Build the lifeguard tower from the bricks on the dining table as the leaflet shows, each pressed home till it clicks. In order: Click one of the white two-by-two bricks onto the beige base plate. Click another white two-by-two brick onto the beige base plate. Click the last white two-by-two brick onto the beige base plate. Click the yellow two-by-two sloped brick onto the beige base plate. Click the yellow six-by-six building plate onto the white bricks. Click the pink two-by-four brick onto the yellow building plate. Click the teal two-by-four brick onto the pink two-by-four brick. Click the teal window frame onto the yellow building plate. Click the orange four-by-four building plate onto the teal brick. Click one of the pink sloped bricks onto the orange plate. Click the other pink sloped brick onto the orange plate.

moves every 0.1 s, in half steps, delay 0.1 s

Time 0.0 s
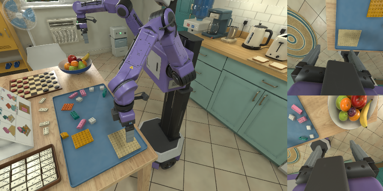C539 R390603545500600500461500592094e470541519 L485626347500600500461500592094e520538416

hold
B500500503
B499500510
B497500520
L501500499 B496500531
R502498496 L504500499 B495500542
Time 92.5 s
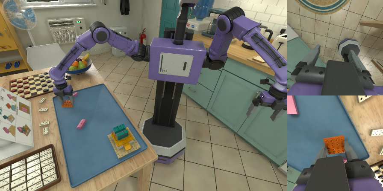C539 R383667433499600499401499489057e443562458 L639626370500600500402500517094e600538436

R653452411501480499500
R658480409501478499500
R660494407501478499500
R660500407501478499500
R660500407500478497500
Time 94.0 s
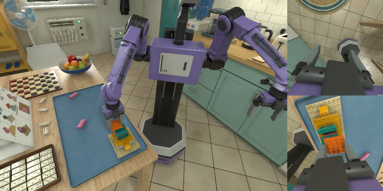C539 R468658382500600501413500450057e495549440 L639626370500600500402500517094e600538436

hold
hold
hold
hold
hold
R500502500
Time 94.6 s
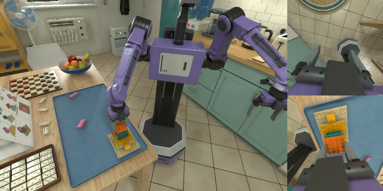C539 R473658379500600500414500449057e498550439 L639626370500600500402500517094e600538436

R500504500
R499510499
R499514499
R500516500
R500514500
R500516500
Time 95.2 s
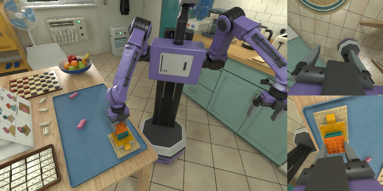C539 R473661379500600500414500449057e498551438 L639626370500600500402500517094e600538436

R500520500
R500526500
R500534500501500501500
R500536500
R500538500503500500500
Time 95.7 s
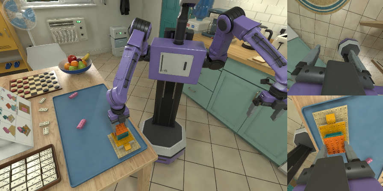C539 R473662379500600500414500449057e497552437 L639626370500600499402500517094e600538436

R500540500
hold
hold
hold
R499524499
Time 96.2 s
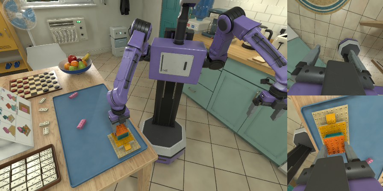C539 R474663379500600500414500449057e497553436 L640626371499600499402500517094e600538436

R499516499501500499500
R499508499
R499502499500500500510
R499500499500500500508
hold
R500498500
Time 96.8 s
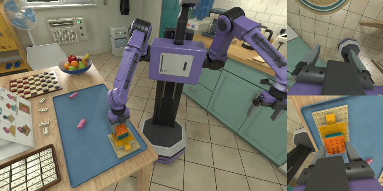C539 R473663379500600500414500449065e498552437 L639626370500600500402500517094e600538437

R501494501
R501484501
R499474501
R491468503500496500500
R476470509500490500517
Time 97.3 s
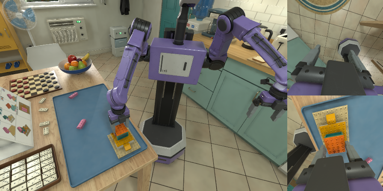C539 R473661379500600500414500449065e498551438 L639626370500600500402500517094e600538436

R440480521500476500500
R403490534500462500500
R367502546501446499500e406492517
R344516553501438499500e388502518
R333542559500432500500e375520513
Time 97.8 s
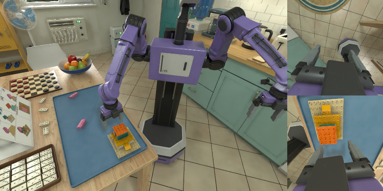C539 R462657383500600500424500435082e489548441 L639626370500600500402500517094e600538436

R328566560500430500500
R330580561500430500500
R331578560499432501500
R344556556499438501500
R366532547499446501500
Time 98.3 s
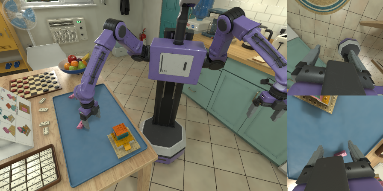C539 R430668394501600501461501408082e464555444 L639626370500600500402500517094e600538436

R404514535500462503500
R443504521500478503500
R473500509500490503500
hold
hold
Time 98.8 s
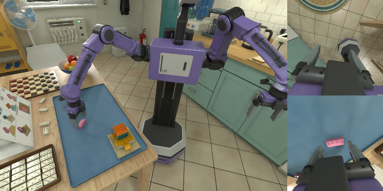C539 R411672401500600500485500401082e450561449 L639626370500600500402500517094e600538436

hold
hold
R501504499
R501512499
R500526500
R499540501
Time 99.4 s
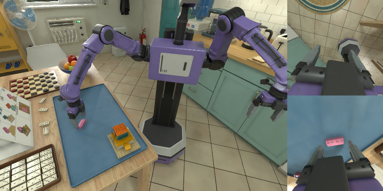C539 R411672400500600500486500401082e450561449 L639626370500600500402500517094e600538436

R499542501
R500538500
R500524500
R501514501500498500470
hold
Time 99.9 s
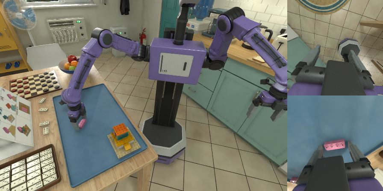C539 R411679400500600500486500401082e449566447 L639626370500600500402500517094e600538436

R500502500
hold
R500498500
R501488499499502499500
R506470497500504500500e514478503
R529436492500512500500e535452505
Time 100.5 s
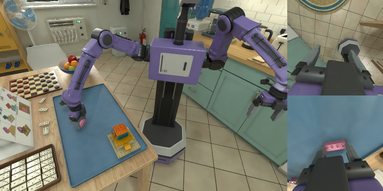C539 R411680400500600500486500401062e448566447 L639626370500600500402500517094e600538436

R559404483500524500500e562428505
R600384469500540500500e593412503
R634384462500556500500e619412498
R658412455501566499500
R670444453501572499500
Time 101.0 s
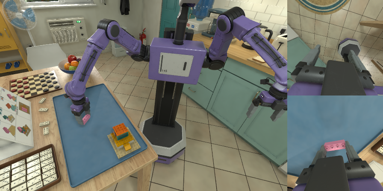C539 R422664397499600499469499405062e460553448 L639626370500600500402500517094e600538436

R676474450501574499500
R674492449501574499500
R668500451501570499500
R656502455500564497500e615506477
R623502467500550497500e590508484
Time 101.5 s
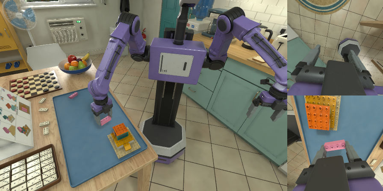C539 R455656387499600500429499430062e486547443 L639626370500600500402500517094e600538436

R584502478500534497500
R546502487
hold
R507502499500504500500
R503500500500502500500
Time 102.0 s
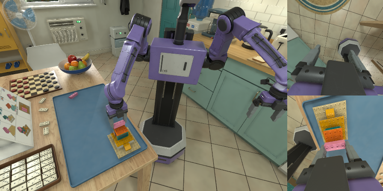C539 R471657382500600500415500448062e498548441 L639626370500600500402500517094e600538436

hold
hold
R500502500
R497506500
R499510501
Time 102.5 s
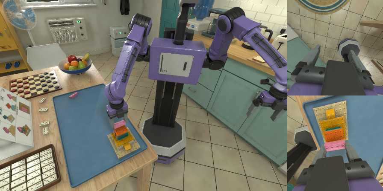C539 R472657382500600500414500449062e498548441 L639626370500600500402500517094e600538436

R499514501
R500516500
R500516500
R500520500
R500526500
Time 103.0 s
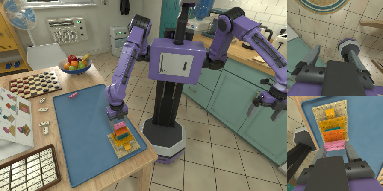C539 R471660382500600500414500449062e497549440 L639626370500600500402500517094e600538436

R500528500
R500530500
R500530500503500500500
hold
hold
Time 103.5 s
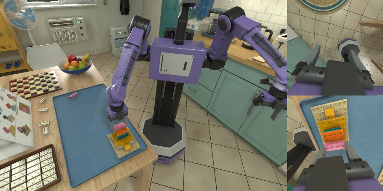C539 R471661382500600500414500449062e497550439 L639626370500600499402500517094e600538436

hold
R500518500
R500512500500500500500
R500506500
R500502500500500500510
R500500500500500500508
hold
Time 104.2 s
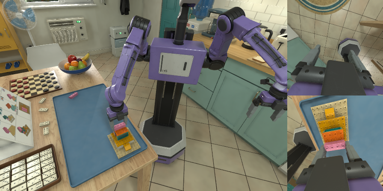C539 R471661382500600500414500449072e497550439 L639626370500600500402500517094e600538436

hold
R500494500
R500484500
R499472499
R499456501
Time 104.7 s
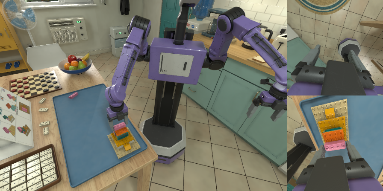C539 R471660382500600500414500449070e497549439 L639626370500600500402500517094e600538436

R494450505500504500500
R478460521500516500500
R455478540500534500505
R423498567500558500500e490484518
R397514592500578500500e478488515
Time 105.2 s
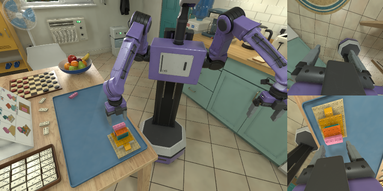C539 R469653384500600500411500454075e497545444 L639626370500600500402500517094e600538436

R378542610500592500500e462500500
R369572618500600500500e440514485
R365594622501602499500e417530473
R362600622501602501500e405540472
R360580623501602501500e401538483
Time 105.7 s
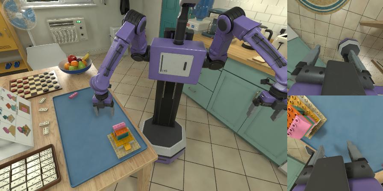C539 R447661404501600500401501510075e489546444 L639626370500600500402500517094e600538436

R362554625501604501500e408532496
R362528625501604501500
R363512623501604501500
R363504623501602501500
R362502622501602501500
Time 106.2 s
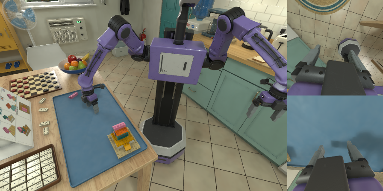C539 R421672427501600500429501571075e471552443 L639626370500600500402500517094e600538436

R362500622501602501500
R362500622501602501500e417544523
R363500623501602501500e416552527
R363500620500602503500e414558531
R373500614500596503500
